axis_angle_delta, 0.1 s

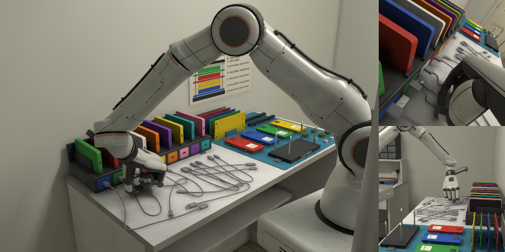R 606 280 -2, 16 6 -99, 26 -97 -1, 0, tips 25 57 155, 27 75 157, 9 61 97, -14 57 87, -30 57 78. Base. Camera -317 684 572, 79 -51 -34, -55 -84 -2

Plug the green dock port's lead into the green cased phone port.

position: -0.8 -0.2 0.3; rotation: -0.10 0.10 -0.99 0.2; thumb: 0.1 0.8 -0.4; index: 0.1 -0.9 -0.5; middle: 0.0 0.0 -0.4; ring: 0.0 0.1 -0.4; little: 0.0 0.1 -0.3
base: 0.0 0.0 0.0
